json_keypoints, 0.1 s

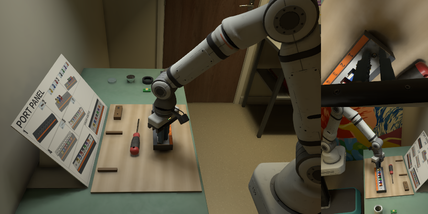R 469 -217 58, -1 0 -100, 71 70 0, 14. Base. Camera 529 409 674, -6 -80 -60, -100 5 3
{"arm": {"points": [469.3, -217.2, 177.7, 456.5, -229.1, 57.7, 480.9, -205.0, 57.6]}, "base": [0.0, 0.0, 0.000]}

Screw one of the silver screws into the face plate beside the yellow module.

{"arm": {"points": [468.9, -217.6, 177.8, 461.1, -224.4, 57.8, 475.6, -210.2, 57.8]}}
